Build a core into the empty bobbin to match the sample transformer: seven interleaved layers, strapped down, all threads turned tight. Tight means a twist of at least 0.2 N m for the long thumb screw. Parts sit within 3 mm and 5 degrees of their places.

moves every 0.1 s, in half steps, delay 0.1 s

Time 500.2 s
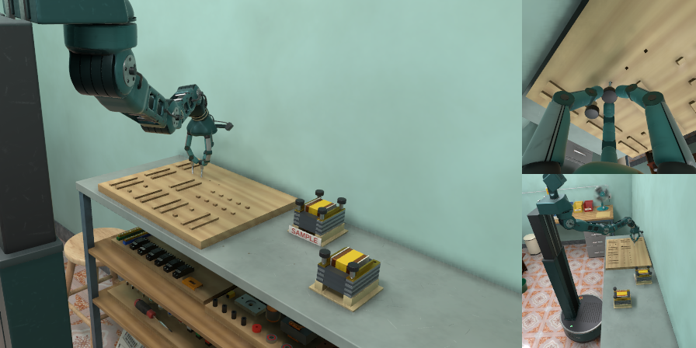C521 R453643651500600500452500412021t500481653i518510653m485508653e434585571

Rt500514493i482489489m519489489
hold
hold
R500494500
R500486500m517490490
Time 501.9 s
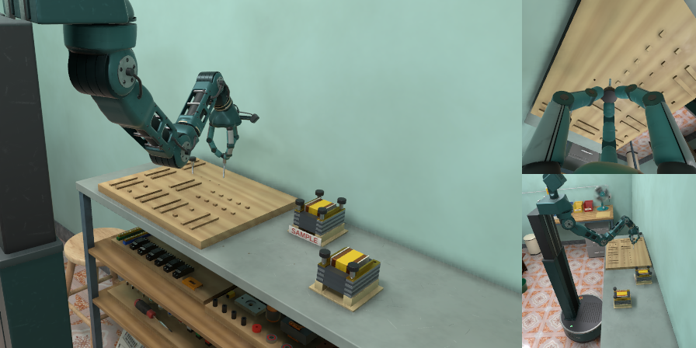C521 R476627621500600501439501420018t500482652i517510652m487507652e443602555

R580496397497526500500
R580492397497528500500
R577490397497530500500
R576486398499532501500
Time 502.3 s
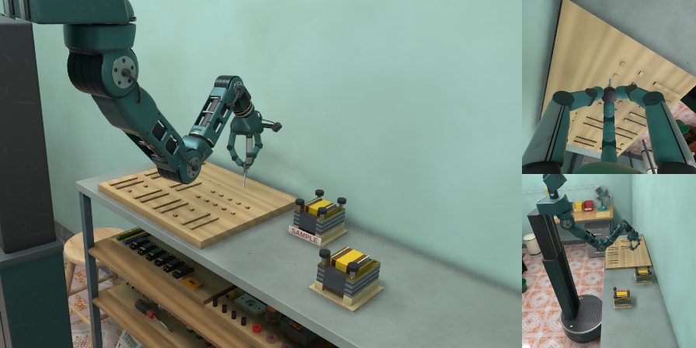C521 R493626599500600500425500434018t500482652i517510652m487507652e450608545

R573484395499534501500
R573482395497536500500
R573482395496536502500
R573482398497534500500
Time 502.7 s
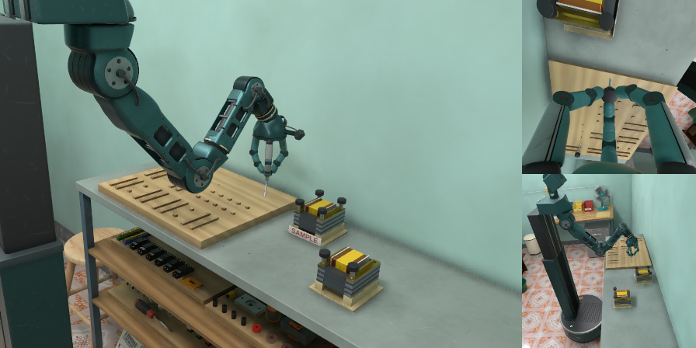C521 R508622577499600500411499455018t500482652i517510652m487507652e458610536

R576484398497532500500
R577488400499532501500
R578490398500532500500
R578494398500530497500
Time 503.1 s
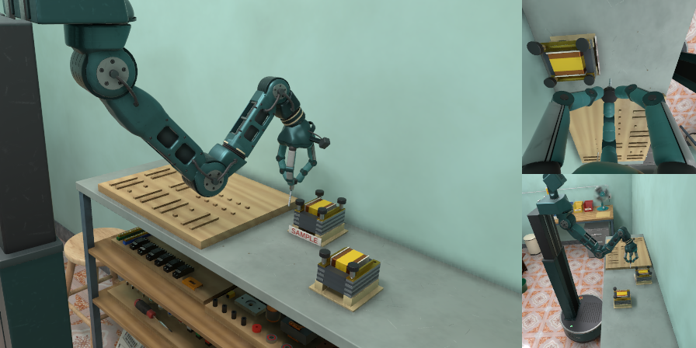C521 R525619555498600500403498478018t500482652i517510652m487507652e468608528

R577498400500526497500
R577500400499524499500
R576500398499520499500
R570502398500518497500
